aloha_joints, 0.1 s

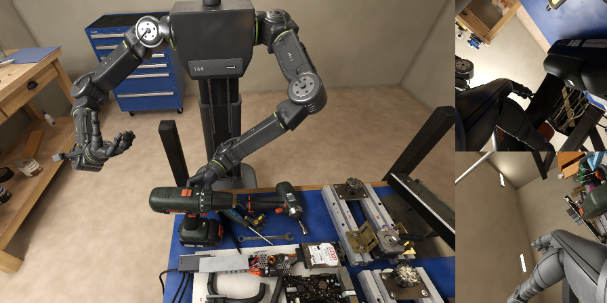R joints 29 58 -45 88 20 70 -151, 491 -255 390, -19 37 91, 62 77 -18, 81, tips 13 -11 103, 17 89 104, 3 90 105, -11 90 102, -23 85 87. L joints 75 14 -123 89 -40 -48 30, 578 -75 152, 100 -9 -1, 9 96 25, 81, tips 13 10 103, 20 -89 104, 5 -90 105, -8 -33 55, -18 -33 50. Torso joints 801. Camera 906 22 699, -71 0 -71, 4 100 -4
[1.316, 0.243, -2.148, 1.553, -0.698, -0.832, 0.517, 1.00, 0.013, 0.010, 0.103, 0.020, -0.089, 0.104, 0.005, -0.090, 0.105, -0.008, -0.033, 0.055, -0.018, -0.033, 0.050, 0.512, 1.009, -0.777, 1.528, 0.343, 1.226, -2.636, 1.00, 0.013, -0.011, 0.103, 0.017, 0.089, 0.104, 0.003, 0.090, 0.105, -0.011, 0.090, 0.102, -0.023, 0.085, 0.087, 0.801]

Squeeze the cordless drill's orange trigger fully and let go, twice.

[1.309, 0.278, -2.176, 1.723, -0.669, -0.962, 0.428, 1.00, 0.013, 0.010, 0.104, 0.020, -0.089, 0.104, 0.006, -0.090, 0.105, -0.008, -0.033, 0.054, -0.018, -0.033, 0.049, 0.513, 1.010, -0.776, 1.531, 0.344, 1.224, -2.636, 1.00, 0.013, -0.010, 0.103, 0.018, 0.089, 0.104, 0.003, 0.090, 0.105, -0.011, 0.090, 0.102, -0.023, 0.088, 0.086, 0.800]
